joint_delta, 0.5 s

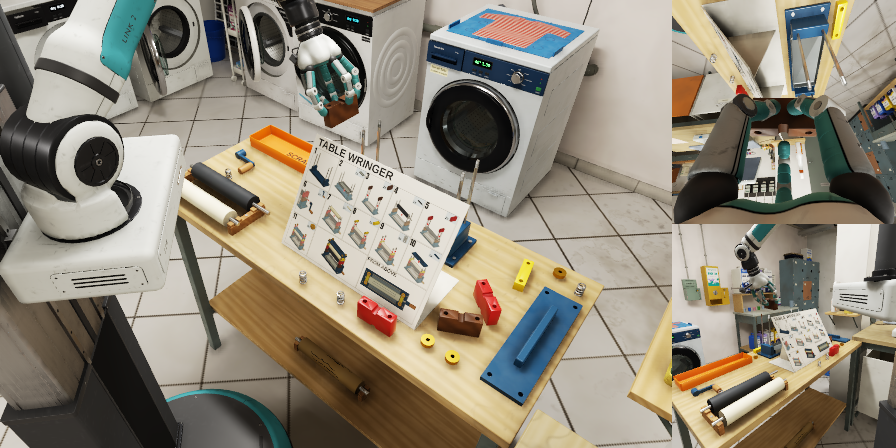R joints -56 42 81 -30 67 90, 487 436 343, 31 -35 -88, 87 -26 41, 65, tips 0 -21 147, 19 -6 147, 32 41 149, -29 40 146, -50 -18 150. Torso joints 874. Base. Camera 359 -593 879, 9 74 -67, 99 -13 -1

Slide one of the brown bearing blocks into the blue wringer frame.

R564627294569520313485i500500500m493493499r500500500l508504499 B500500500
